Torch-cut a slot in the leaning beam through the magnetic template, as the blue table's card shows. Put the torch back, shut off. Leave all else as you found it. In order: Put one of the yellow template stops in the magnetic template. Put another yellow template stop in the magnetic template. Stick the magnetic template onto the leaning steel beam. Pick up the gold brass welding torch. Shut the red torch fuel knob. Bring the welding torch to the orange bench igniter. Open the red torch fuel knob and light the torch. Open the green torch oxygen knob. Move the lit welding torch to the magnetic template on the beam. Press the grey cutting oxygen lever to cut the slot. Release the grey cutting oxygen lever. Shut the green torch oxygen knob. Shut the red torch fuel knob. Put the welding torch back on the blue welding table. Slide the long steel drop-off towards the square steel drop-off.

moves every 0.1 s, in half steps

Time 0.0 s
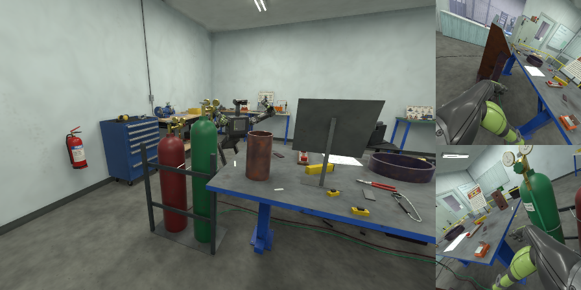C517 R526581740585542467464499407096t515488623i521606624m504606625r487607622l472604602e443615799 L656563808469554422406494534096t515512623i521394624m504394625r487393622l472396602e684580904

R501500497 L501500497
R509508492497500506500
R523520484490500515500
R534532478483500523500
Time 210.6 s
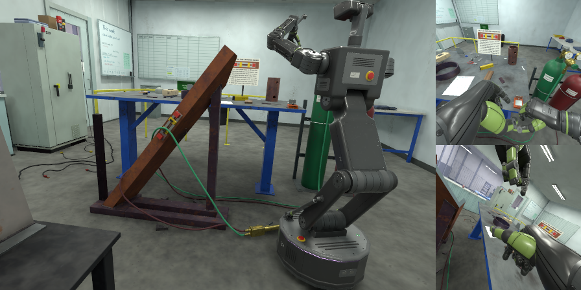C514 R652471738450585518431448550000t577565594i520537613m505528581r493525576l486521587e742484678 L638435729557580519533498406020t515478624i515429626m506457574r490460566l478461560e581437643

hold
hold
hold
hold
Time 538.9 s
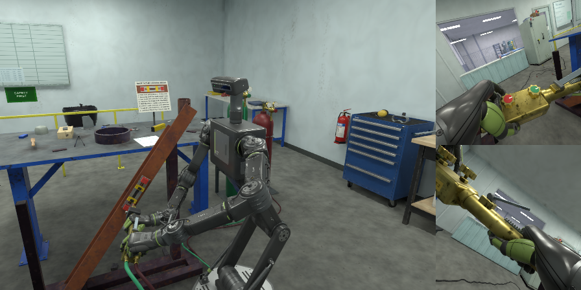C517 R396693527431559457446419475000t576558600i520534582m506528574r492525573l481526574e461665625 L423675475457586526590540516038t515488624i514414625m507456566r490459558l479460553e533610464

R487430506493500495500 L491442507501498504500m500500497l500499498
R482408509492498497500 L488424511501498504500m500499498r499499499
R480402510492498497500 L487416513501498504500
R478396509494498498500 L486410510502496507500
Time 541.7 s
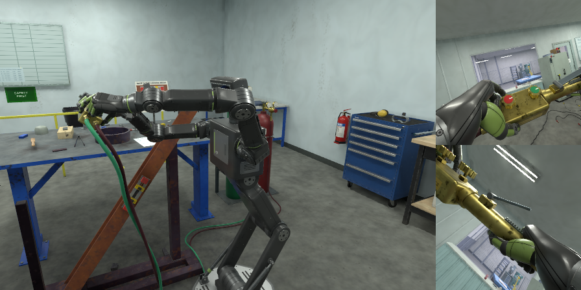C517 R358556534423540450476410465000t576558599i520533582m506528574r492525573l481526574e418599628 L395549485431568524572562531039t514489624i513415625m507455563r490457556l478458551e522538493

R485390514494502498500 L487414513502496507500
R485394512495500496500 L487416513
R486400510495500496500 L490422511500498506500
R490412511495502496500e517430481 L492432510500498506500
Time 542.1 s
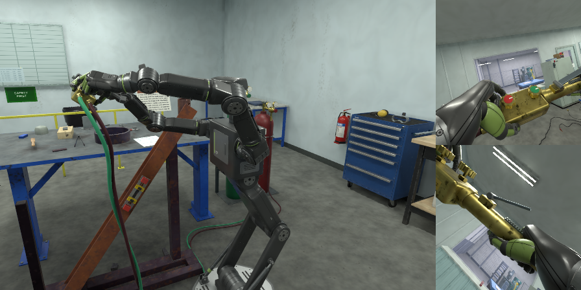C517 R352536535422538449480409463000t577558599i520533582m506528574r492525573l481526574e420584625 L391532487428565523569565533039t515489624i513415625m507455563r490457556l478458551e516535500

R494420511493502495500e516436484 L493440508501500504500e459510520
R495428509493502495500 L495448507501500504500
R495442509496502494500 L498460506501500504500
R503456510 L501472504499500504500
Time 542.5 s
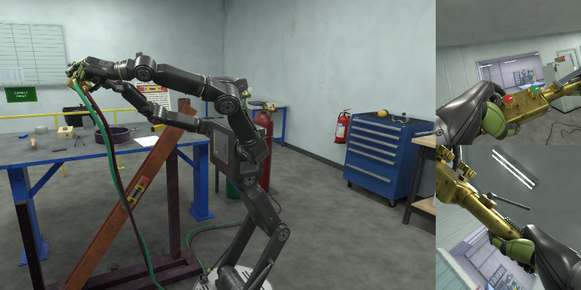C517 R349523536422535449483409462000t576558600i520533582m506528574r492525573l481526574e423572623 L388520488425562524566567534039t515489624i513415625m507455563r490457556l478458551e510535504

R508476507
hold
hold
hold
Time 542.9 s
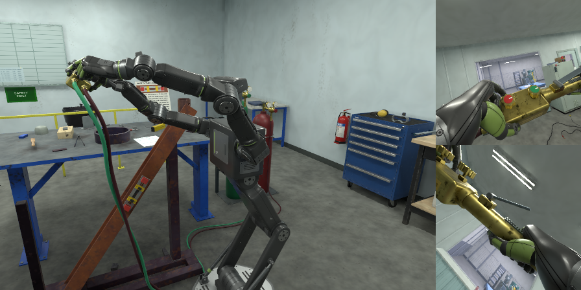C517 R349522536421535450483409462000t577558600i520533582m506528574r492525573l481526574e423571622 L388520488425562523566567534039t515489624i513415625m507455563r490457556l478458551e509535504

Lt500463492
hold
R506488506 L507494505
hold
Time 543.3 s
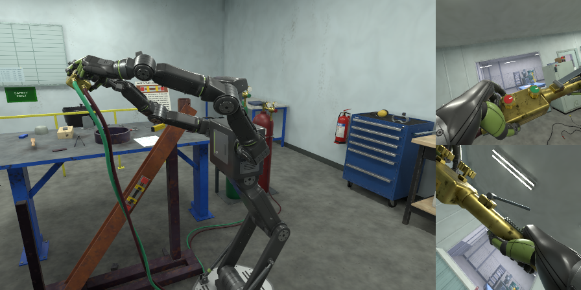C517 R349522536421535450484409463000t577558600i520533582m506528574r492525573l481526574e423571622 L388520488425562523566567534039t515489624i513415625m507455563r490457556l478458551e509535504

B498500500
B494499499
B488498497
B483497496
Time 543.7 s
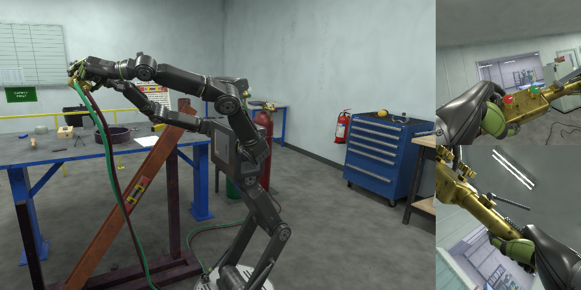C517 R351523538421535450483409462000t576558600i520533582m506528574r492525573l481526574e426571624 L390521490425562524567567534039t515489624i513415625m507455563r490457556l478458551e511535506

B477496495
B472496494
B467495492
B463494491
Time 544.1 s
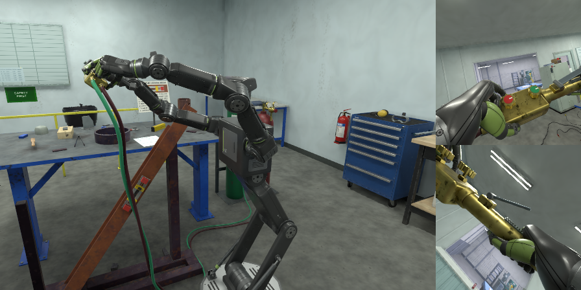C517 R360522548420535451483409463000t577558600i520533582m506528574r492525573l481526574e436571633 L398520499426562525567567532039t515489624i513415625m507455563r490457556l478458551e520535512

B458493491
B453493490
B450493488
B445492487
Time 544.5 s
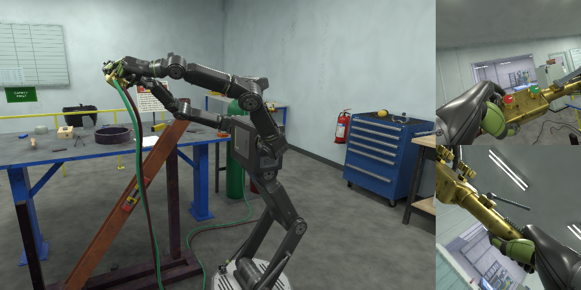C517 R377522566418535454481409464000t577558600i520533582m506528574r492525573l481526574e454571647 L413520516427562528568567530039t515489624i513415625m507455563r490457556l478458551e533535524

B442491487
B439490487
B436490486
L507498505 B434490485
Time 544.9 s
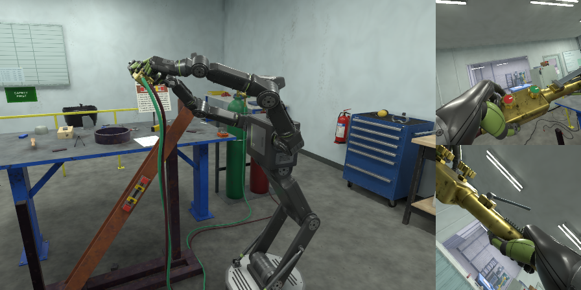C517 R396522585417535457480409464000t577558600i520533582m506528574r492525573l481526574e478571664 L430520534428562530569567527039t515489624i513415625m507455563r490457556l478458551e553535539

B432490484
B430490484
B427489483
R511488504493500489500 B427489483
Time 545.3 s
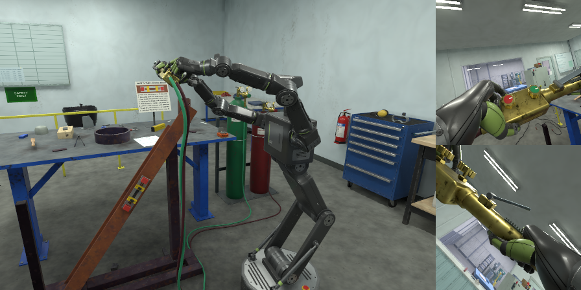C517 R425522611414535462478409465000t576558600i520533582m506528574r492525573l481526574e507571684 L456520558429562534570567524039t515489624i513415625m507455563r490457556l478458551e575535554

B426489483
B426489484
B427489484
R508490503 B427489484
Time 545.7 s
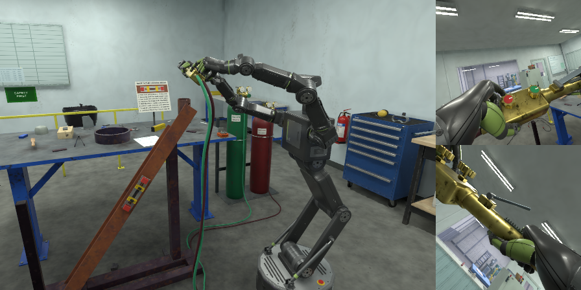C517 R450522632413535465477409466000t577558600i520533582m506528574r492525573l481526574e539571702 L479520577431562537571567520039t515489624i513415625m507455563r490457556l478458551e600535570

B428489483
B429490484
B431490484
Lt499463491i505536493 B433490485
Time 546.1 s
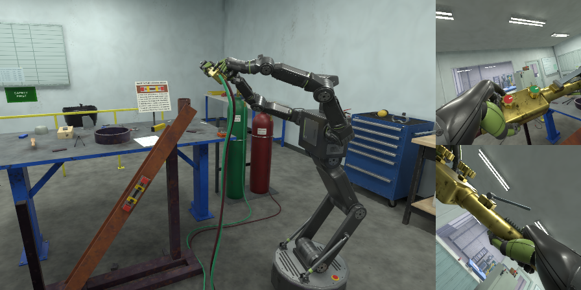C517 R477522653411535470475409468000t577558600i520533582m506528574r492525573l481526574e570571719 L504520597433562540572567517039t515489624i513415625m507455563r490457556l478458551e625535583

R510488501 B436490485
B438491486
B441491487
B446492488
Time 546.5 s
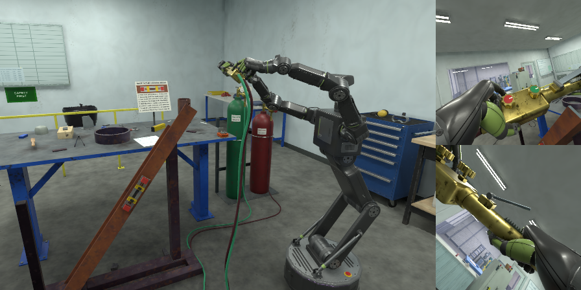C517 R506522672410535474473409469000t576558600i520533582m506528574r492525573l481526574e599571732 L530520615435562544573567514039t515489624i514415625m507455563r490457556l478458551e647535594

B450492488
B453493489
B457493491
B462494492
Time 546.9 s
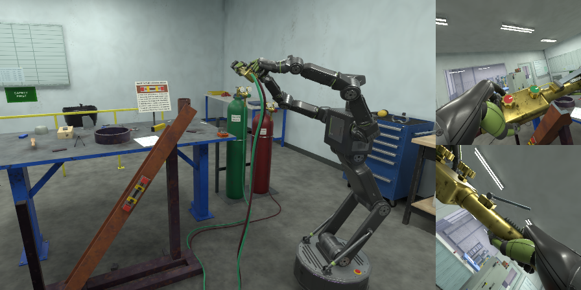C517 R525522683409535477472409470000t576558600i520533582m506528574r492525573l481526574e621571741 L547520626436562546573567512039t515489624i514415625m507455563r490457556l478458551e664535602

R510488501493500491500 B467495492
B471496493
B476496495
R506490500491500490500 B482497496
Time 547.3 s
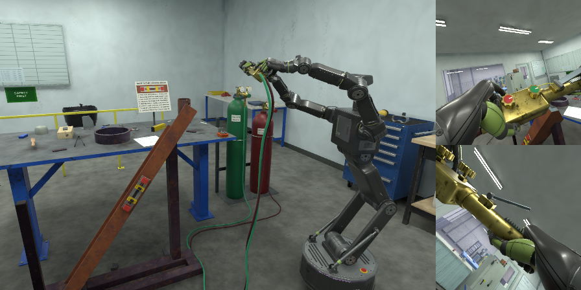C517 R537522690409535479472409470000t576558600i520533582m506528574r492525573l481526574e634571746 L558520632437562547574567510039t515489624i514415625m507455563r490457556l478458551e675535607

B487498497
B492499498
B498499498
B502499494
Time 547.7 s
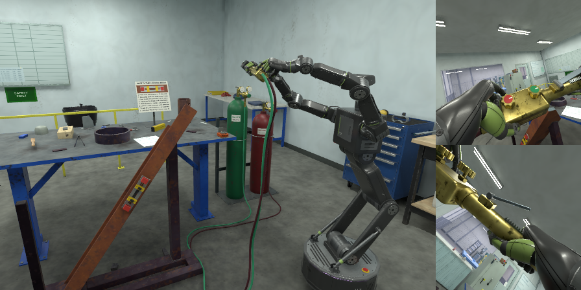C517 R539522692409536479471409470000t577558600i520533582m506528574r492525573l481526574e639571747 L560520634437562547574567510039t515489624i514415625m507455563r490457556l478458551e678536608

R508490503 B505499487
B507499477
B510498468
L510494508497502501500 B512497460
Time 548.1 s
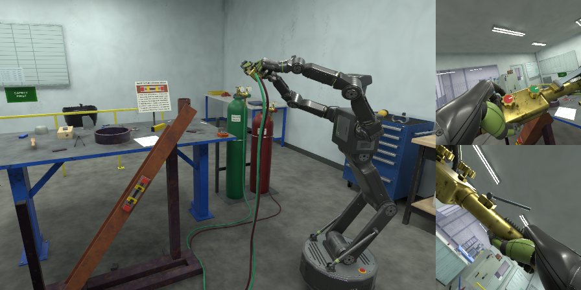C517 R537522703408536485469409472000t577558600i520533582m506528574r492525573l481526574e640571754 L553520644441562551574567505039t515489624i514415625m507455563r490457556l478458551e671535612

B515497452
R508490507491500490500 B517496444
B519496438
B521495433
